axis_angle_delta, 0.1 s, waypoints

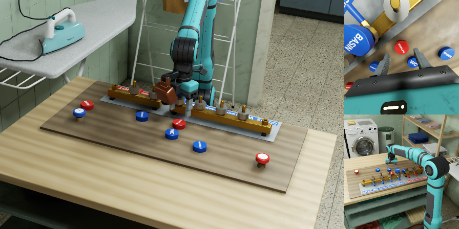R 646 209 79, 0 0 -100, 23 97 0, 63. Base. Camera 2171 1005 1004, -77 -42 -48, -50 86 6

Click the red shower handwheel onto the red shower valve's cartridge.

position: 0.0 0.0 -4.4; rotation: 0.60 0.52 0.61 0.5
base: 0.0 0.0 0.0
